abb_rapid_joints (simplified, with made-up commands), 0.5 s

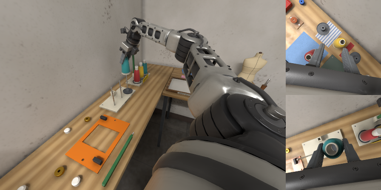R joints 107 61 -99 52 -79 71 -17, 587 -521 1022, 49 6 -87, 13 -99 0, 44. L joints 127 78 -111 134 -102 100 96, 366 356 1003, 33 33 -88, 71 -71 0, 42. Torso joints 353. Base. Head -52 36. Camera 94 -69 1242, 50 -64 -59, -79 -62 0
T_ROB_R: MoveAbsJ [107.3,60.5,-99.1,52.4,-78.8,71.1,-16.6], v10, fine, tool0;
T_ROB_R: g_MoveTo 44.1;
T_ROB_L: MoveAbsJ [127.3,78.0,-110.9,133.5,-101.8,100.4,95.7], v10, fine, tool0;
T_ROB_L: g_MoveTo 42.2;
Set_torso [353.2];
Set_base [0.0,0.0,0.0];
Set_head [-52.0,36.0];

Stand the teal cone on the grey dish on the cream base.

T_ROB_R: MoveAbsJ [99.8,62.5,-100.8,55.6,-77.0,62.0,-16.6], v150, fine, tool0;
T_ROB_R: g_MoveTo 36.7;
T_ROB_L: MoveAbsJ [127.3,78.0,-110.9,133.6,-101.9,100.3,95.7], v10, fine, tool0;
